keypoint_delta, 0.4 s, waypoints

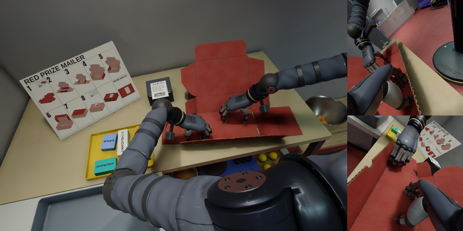R 166 722 582, 0 100 0, -98 0 20, 59, tips 18 9 124, 22 84 125, 5 83 125, -13 84 122, -28 86 109. L 6 720 493, 5 100 1, -100 5 -4, 42, tips 14 -18 125, 20 -73 125, 4 -75 125, -13 -76 122, -28 -78 110. Base. Camera 739, -10 75 66, 99 13 0

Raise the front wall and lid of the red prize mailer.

R503509502496500502505500500t497504500i499500500m500500500r501500500l500500500 L507466496496500492504499504t501502500i502494501m500498500r500498500l500498500 B500500500
